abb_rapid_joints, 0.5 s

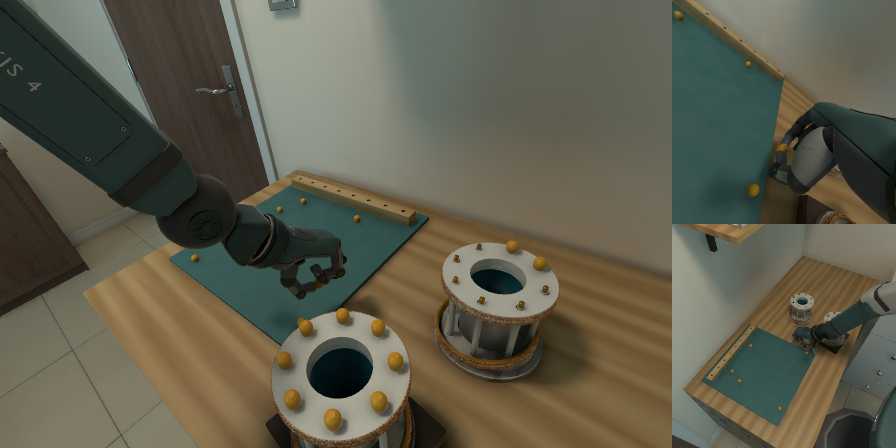R joints 5 33 123 -15 0, 573 -28 56, 4 0 -100, 100 -9 4, 2, tips 17 33 107, 18 57 109, 7 43 69. Torso joints 619. Base. Camera 403 -362 425, 44 70 -57, 79 -61 -13
MoveAbsJ [4.8,32.5,123.5,-15.1,0.2], vmax, fine, tool0;
g_MoveTo 2.3;
Set_thumb [17.4,33.0,106.7];
Set_index [18.3,57.4,108.6];
Set_middle [6.6,43.2,68.6];
Set_torso [619.3];
Set_base [0.0,0.0,0.0];

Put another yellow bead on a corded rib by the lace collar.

MoveAbsJ [13.3,32.5,109.7,-1.4,0.1], vmax, fine, tool0;
g_MoveTo 0.0;
Set_thumb [17.4,35.3,105.6];
Set_index [18.3,55.0,108.0];
Set_middle [6.6,43.2,68.5];
Set_base [0.1,0.0,0.0];
